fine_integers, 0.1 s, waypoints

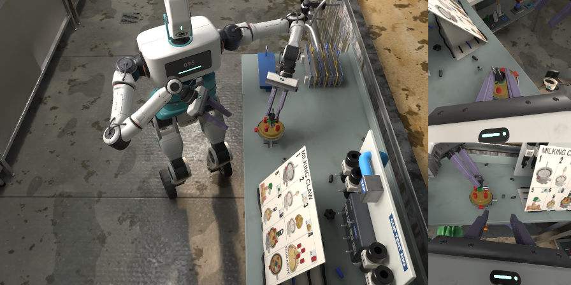R 408 48 196, 45 62 -64, 81 -59 0, 60. L 431 249 156, 41 -50 -76, -78 -63 0, 28. Base. Camera 1321 -346 1327, -58 21 -79, 40 91 -5
40755,4756,19618,-22620,-11543,-10561,6023,43073,24868,15621,24394,-11633,8953,2790,0,0,0

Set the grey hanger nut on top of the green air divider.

40874,4792,19663,-22631,-11505,-10581,6023,43114,24864,15421,22525,-14151,8160,1897,-2,0,-3
